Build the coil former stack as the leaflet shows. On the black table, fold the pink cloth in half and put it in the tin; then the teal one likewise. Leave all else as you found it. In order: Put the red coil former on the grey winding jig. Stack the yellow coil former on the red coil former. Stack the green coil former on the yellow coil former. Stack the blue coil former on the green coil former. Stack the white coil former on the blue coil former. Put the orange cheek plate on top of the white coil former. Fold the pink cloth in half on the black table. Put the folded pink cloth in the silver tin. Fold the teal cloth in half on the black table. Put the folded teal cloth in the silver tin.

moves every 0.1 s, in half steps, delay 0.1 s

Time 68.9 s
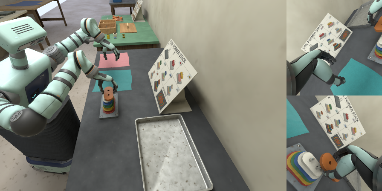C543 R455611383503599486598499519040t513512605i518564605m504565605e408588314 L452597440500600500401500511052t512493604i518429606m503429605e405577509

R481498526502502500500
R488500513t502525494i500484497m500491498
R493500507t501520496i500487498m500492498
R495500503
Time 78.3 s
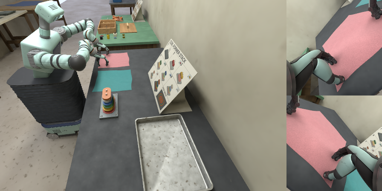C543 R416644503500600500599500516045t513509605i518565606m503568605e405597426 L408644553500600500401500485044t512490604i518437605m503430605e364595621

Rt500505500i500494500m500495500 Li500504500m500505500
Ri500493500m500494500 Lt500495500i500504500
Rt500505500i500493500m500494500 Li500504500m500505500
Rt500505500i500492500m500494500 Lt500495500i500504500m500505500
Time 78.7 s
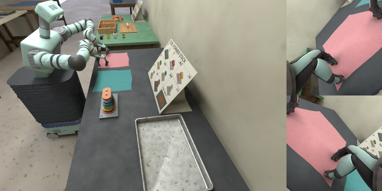C543 R416644503501600500599500516038t513512605i518561606m504565606e405597426 L408644553500600500401500485039t512488605i518441605m503432605e364595621

Rt500505499i500491499m500494499 L498502500i500504500
R496504500t500505500i500496499m500494500 Lt500494500i500504500m500505500
Rt500505500m500494500 Li500504501m500505500
Rt500504500m500495500 Lt500494500i500504501m500505500
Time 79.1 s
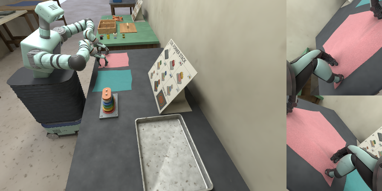C543 R417644503501600500599499515028t513517604i518558607m504558605e405597426 L408644553500600500401500485033t512486605i518446605m503434605e364595621

Rt500505500m500494500 Lt500494500i500505500m500506500
Rt500506500m500494500 Lt500493499i500507499
Rm500496500 Lt500493499i500509499m500506500
Rt500506500m500499499 Lt500493499m500506499
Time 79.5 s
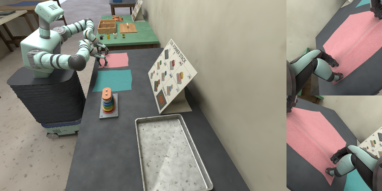C543 R416644504501600500599499516022t513521605i518556606m503555606e405596426 L408644553500600500401500485025t512481605i518449606m503439606e364595621

Rt500506500 Li500503499m500506500
Rt500506500 Lt500496500m500506500
Rt500506500 Lt500497500m500505500
Rt500507499 Lt500497500m500506500
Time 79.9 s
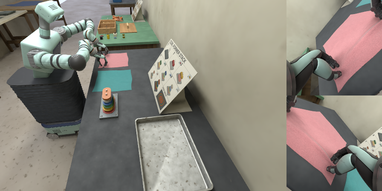C543 R416644504500600500599500516016t513526605i518556606m503554605e405596426 L408644553500600500401500484014t512475604i518452606m503445605e364595621

Rt500504499i500498500m500499500 Lt500496501m500506500
Rt501511496i500493498m500496499 Lt500496500m500501499
Rt501518494i499489497m500494498 Lt500495500
Rt502521492i499488496m500493498 Lt500494500
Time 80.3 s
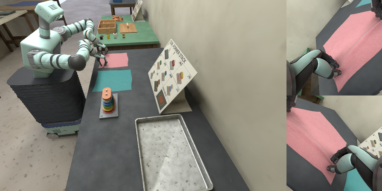C543 R416644503500600500599500516013t513528605i518554605m503553605e405596426 L408644553500600500401500485008t513471605i518453605m503448606e364595621

hold
Lt500493499
Ri500492497 Lt500492499
Lt501492498i500502499
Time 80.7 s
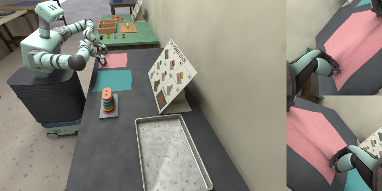C543 R416644503500600500599500516000t513538602i517549604m503549604e405597426 L408644553500600500401500485005t512468606i518453605m503448605e364595621

Ri500491497 Lt501485494i499507497m500503499
Rm500497498 Lt502480491i499512495m501506498
Rt501512495 Lt502481491
Lt503484493i499511496
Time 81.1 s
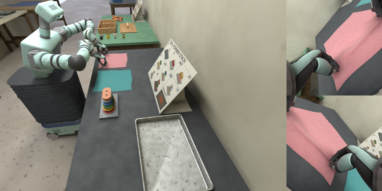C543 R416644503500600500599500516000t514538602i518549604m503548604e405597426 L408644553500600500401500485000t512461603i518455604m503450604e364595621

Lt504486494
hold
hold
Lm500503499
hold
hold
Li499511495
hold
Li500511495
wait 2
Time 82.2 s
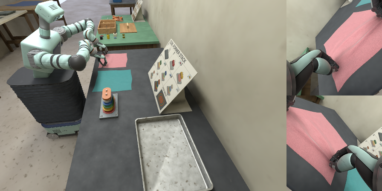C543 R416644503500600500599500516000t513539602i518549604m503548603e405597426 L408644553500600500401500485000t510459603i516456605m504452604e364595621

hold
R502492502 L502492498t504487494
R506482504 L508480498i498509496
R514468505t502512495 L516468501
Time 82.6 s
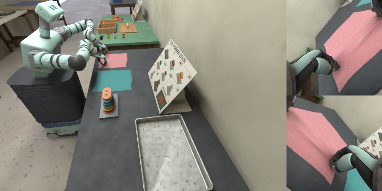C543 R417643504500600500599500516000t513539602i518549604m503548603e405596426 L409643553500600500401500485000t510457602i519458604m504451604e364595621

R522460505 L522460501
R520466503 L520466501
R514478501m501497499 L512478503
R506488500i499490496 L504488500t504495498i500504499m500501500
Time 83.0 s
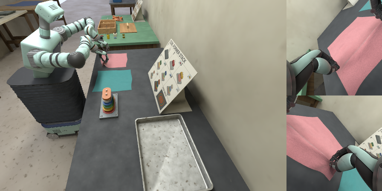C543 R421636505500600500599500516000t513539602i518549604m503548603e405592426 L413636553500600500401500485000t510457602i517458604m504451604e365591620

Lt503503501i501499501m500499501
Rm500496499 Li501499501
hold
Lt502500500
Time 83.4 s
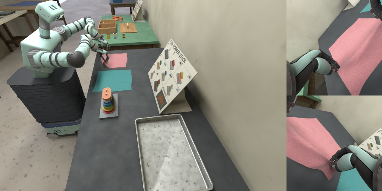C543 R422634505500600500599500516000t513539602i518549604m504548604e405592426 L414634553500600500401500485000t510459603i518456605m504450605e365590620

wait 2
Lt502506501i501495501m500496500
Lt501521502i501482502m500486501
L500500500t502531502i501474502m500482501
Lt501531500i500477500m500480500
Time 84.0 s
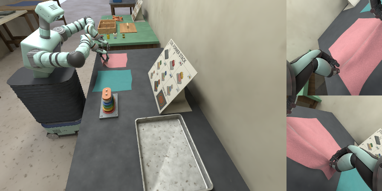C543 R422635505500600500599500516000t513539602i518549604m503548604e405592426 L414634553500600500401500485013t511470605i520447607m504442606e365590620

Li499483498
Lt501510499i498492498
hold
hold
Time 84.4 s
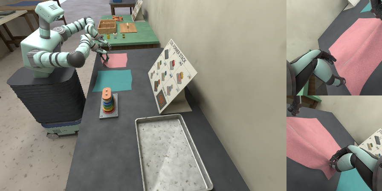C543 R422635505500600500599500516000t513539602i518549604m503548604e405592426 L414634553500600500401500485056t512495604i518426606m504426605e365590620

hold
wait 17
L490508496
L483516489
L481528485
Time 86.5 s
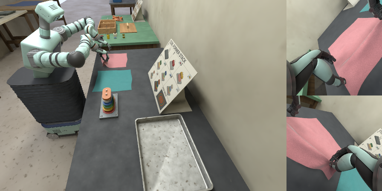C543 R422635505500600500599500516000t513539602i518549604m503548604e405592426 L413636553500600500401500485057t513496604i518426606m504426605e365591620

L481540483
L486536489
L492526496
R498500500 L496514500
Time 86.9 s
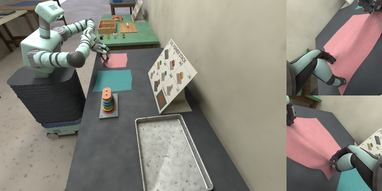C543 R422635505500600500599500516000t513539602i518549604m503548604e405592426 L410643550500600500401500485057t513496604i518426606m504426605e367594619

hold
hold
Lt500494500i500504500m500505500
hold
Lt500494500i500504500
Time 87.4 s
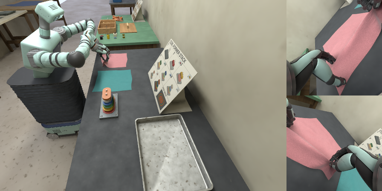C543 R422635505500600500599500516000t513539602i518549604m503548604e405592426 L410644550500600500401500485056t513495604i518426605m504426605e367595619

Lt500495500i500504500m500505500
Lt500495500i500505500m500505500
Lm500505500
Lt500496500i500505500m500505500
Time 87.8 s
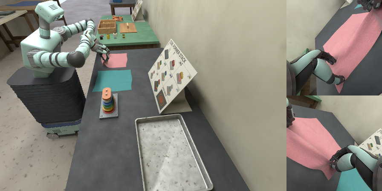C543 R422635505500600500599500516000t513539602i518549604m503548604e405592426 L410644550500600500401500485046t513489604i518431606m504429605e367595619

Lt500496500i500505500m500505500
Li500505500m500505500
Lt500496500i500506500m500505500
Lt500496500i500506500m500505500
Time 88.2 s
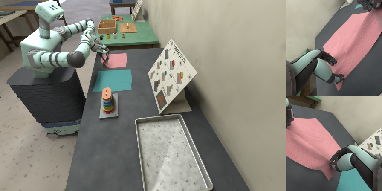C543 R422635505500600500599500516000t513539602i518549604m503548604e405592426 L410644550500600500401500485038t513486604i518436606m504433605e367595619

Lt500496500i500506500m500505500
Lt500496500i500507500m500505500
Lt500496500i500508499m500505500
Lt500496500i500503499m500505500
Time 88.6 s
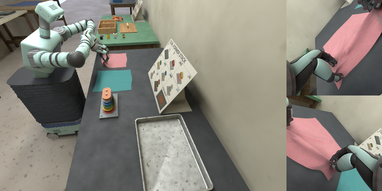C543 R422635505500600500599500516000t513539602i518549604m503548604e405592426 L410644550500600500401500484031t513482605i518438606m504439605e367595619

Lt500496500m500505500
Lt500495500m500506500
hold
Lt500495500m500506500
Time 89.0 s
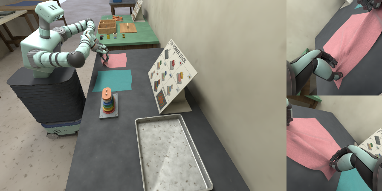C543 R422635505500600500599500516000t513539602i518549604m503548604e405592426 L410644550500600500401500485024t513478605i518441605m504443606e367595619

Lt500495500m500506499
Lt500495500m500502499
Lt500495500
Lt500494500
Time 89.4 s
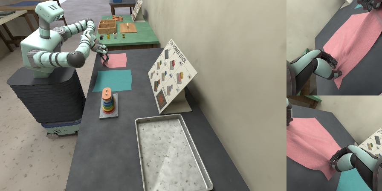C543 R422635505500600500599500516000t513539602i518549604m503548604e405592426 L410644550500600500401500485017t513474605i518441605m504447605e367595619

Lt500494499
Lt500493499
Lt500494498i500502500m500501500
Lt501487496i500507499m500503499
Lt502481493i499511497m500506498
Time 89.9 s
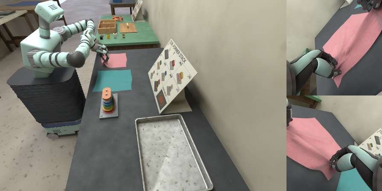C543 R422635505500600500599500516000t513539602i518549604m503548604e405592426 L409644550500600500401500485013t513470605i518442605m504447605e367595619

Lt502482493i499511497m500506498
hold
L498500498i500507498m500504499
hold
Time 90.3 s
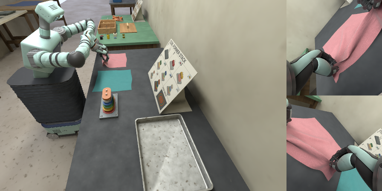C543 R422635505500600500599500516000t513539602i518549604m503548604e405592426 L410644550500600500401500485000t514460602i517448604m504450604e367595619

Lt501490496m500504499
Lt501490495
Li500508497m500504498
L500498500t501489495m500505498
L504490500
L510478500
L518464503
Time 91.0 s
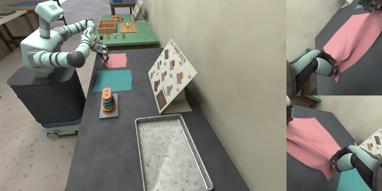C543 R422635505500600500599500516000t513539602i518549604m503548604e405592426 L411642550500600500401500485000t514459602i518448604m503452604e367595618

L520460503
L516468503
L512480501
hold
